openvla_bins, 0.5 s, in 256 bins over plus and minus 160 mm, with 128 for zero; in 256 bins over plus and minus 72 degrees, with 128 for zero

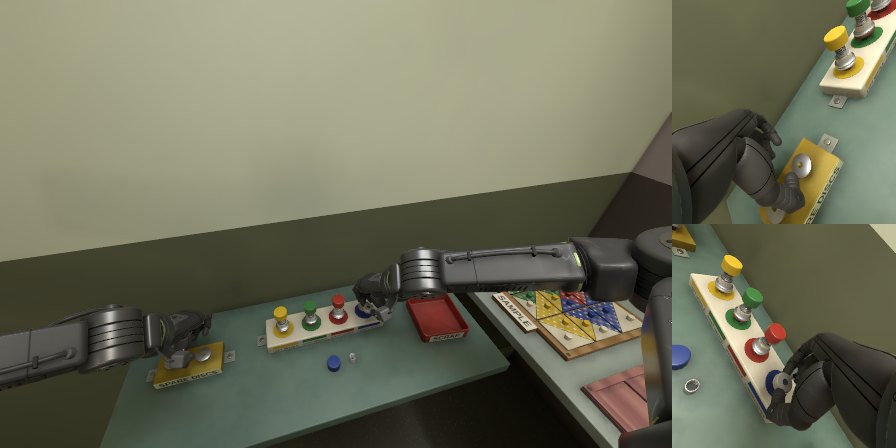R 71 188 584, 0 83 56, -62 -44 65, 10, tips 14 23 91, 15 53 91, 5 37 58, -8 35 51, -18 34 46. L -274 246 533, 0 83 56, -14 56 -82, 24, tips 13 -14 91, 13 -65 92, 5 -37 63, -8 -34 56, -18 -32 50. Base. Camera 1322, 0 -83 -56

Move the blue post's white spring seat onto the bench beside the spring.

132 186 127 128 128 128 25 128 128 128 128 128 128 128 128 128 128 128 128 128 128 128 128 128 128 128 128 128 73 128 128 128 128 128 128 128 128 128 128 128 128 128 128 128 128 128 128
